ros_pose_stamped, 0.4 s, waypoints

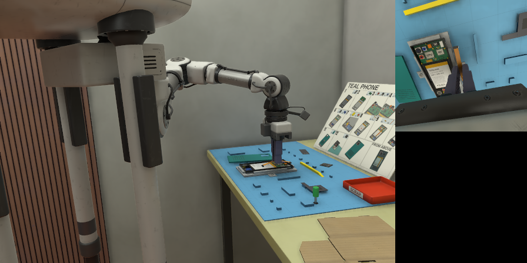R 593 -170 54, 1 0 -100, -60 -80 0, 8. Base. Camera -228 -652 346, 69 69 -20, 70 -72 -6
pose: {position: {x: 0.5931, y: -0.1705, z: 0.0542}, orientation: {x: -0.949, y: 0.314, z: -0.002, w: 0.002}}
gripper: {position: 0.0080}
base: {forward: 0.0000, left: 0.0000, turn_left: 0.000}

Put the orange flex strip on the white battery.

pose: {position: {x: 0.5991, y: -0.1238, z: 0.0504}, orientation: {x: -0.949, y: 0.314, z: -0.001, w: 0.002}}
gripper: {position: 0.0070}
base: {forward: -0.0001, left: 0.0000, turn_left: 0.000}
